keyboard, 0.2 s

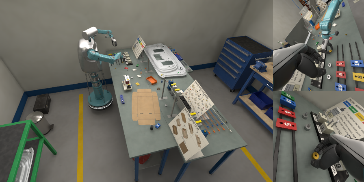R -237 1447 2262, -1 100 0, 51 1 86, 27, tips 15 25 124, 24 68 126, 6 67 125. L -377 1223 2425, 1 100 -1, -80 1 60, 28, tips 15 -25 125, 24 -68 126, 6 -68 125. Base. Camera 1466, 0 69 73, 100 0 0

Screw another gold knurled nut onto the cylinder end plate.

R> f3 x7 thumb 0 2 0 index 0 -3 0 middle 0 -2 0 L> x1
